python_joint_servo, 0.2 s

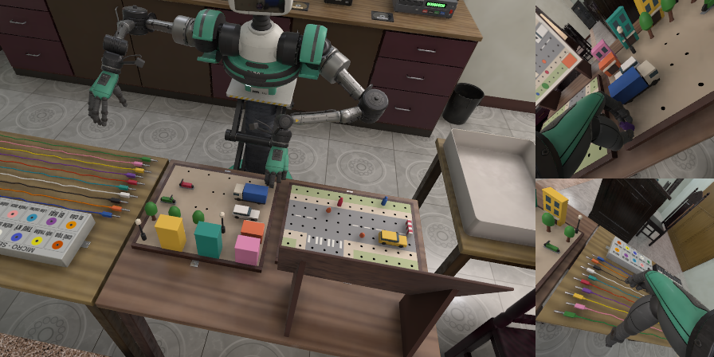R joints 85 97 -64 119 77 -68 35, 460 -422 1024, 1 0 -100, 98 -17 1, 96, tips 15 -12 123, 21 106 124, 4 106 125, -13 107 122, -28 104 102. L joints 69 57 -79 126 34 -77 74, 469 145 844, 0 0 -100, -100 -3 0, 11, tips 15 -32 124, 24 -57 125, 7 -60 125, -10 -40 66, -22 -39 59. Torso joints 226. Base. Camera 1331 264 1790, -67 -10 -73, -21 98 5
right.servo_j([1.483, 1.701, -1.125, 2.075, 1.341, -1.192, 0.605])
right.gripper.move(0.096)
right.move_thumb(0.015, -0.012, 0.123)
right.move_index(0.021, 0.106, 0.124)
right.move_middle(0.004, 0.106, 0.125)
right.move_ring(-0.013, 0.107, 0.122)
right.move_little(-0.028, 0.104, 0.102)
left.servo_j([1.209, 0.991, -1.374, 2.201, 0.594, -1.342, 1.299])
left.gripper.move(0.011)
left.move_thumb(0.015, -0.032, 0.124)
left.move_index(0.024, -0.057, 0.125)
left.move_middle(0.007, -0.060, 0.125)
left.move_ring(-0.010, -0.040, 0.066)
left.move_little(-0.022, -0.039, 0.059)
torso.move(0.226)
base.move(0.000, 0.000, 0.000)

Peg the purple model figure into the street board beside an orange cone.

left.servo_j([1.211, 0.992, -1.373, 2.204, 0.597, -1.345, 1.298])
left.gripper.move(0.000)
left.move_thumb(0.015, -0.038, 0.123)
left.move_index(0.023, -0.055, 0.125)
left.move_middle(0.007, -0.057, 0.124)
left.move_little(-0.021, -0.039, 0.059)
